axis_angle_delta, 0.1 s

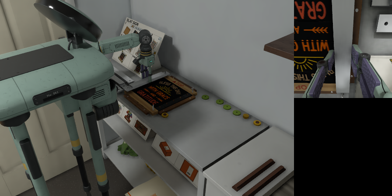R 610 204 54, 0 0 -100, 0 100 0, 35. Base. Camera -186 -972 848, 46 70 -55, 81 -58 -5

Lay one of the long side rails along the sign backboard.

position: 0.0 0.0 -0.5; rotation: 0.24 0.39 0.89 0.2; gripper: 2.8
base: 0.0 0.0 0.0
